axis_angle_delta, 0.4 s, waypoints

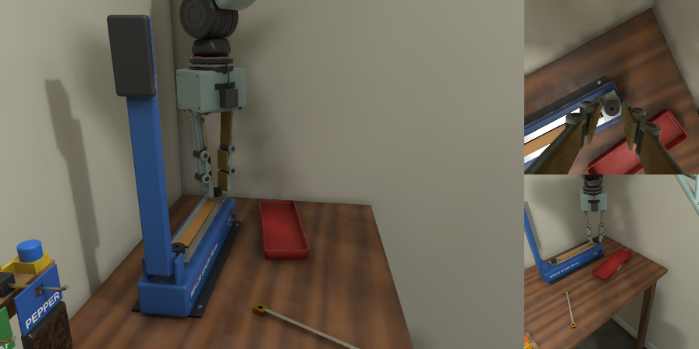R 906 -350 102, 0 0 -100, -58 -81 0, 36. Camera 692 450 400, 13 -94 -32, -99 -14 1

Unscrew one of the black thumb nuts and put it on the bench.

position: 0.0 0.0 0.0; rotation: 0.01 -0.04 -1.00 12.4; gripper: 3.6
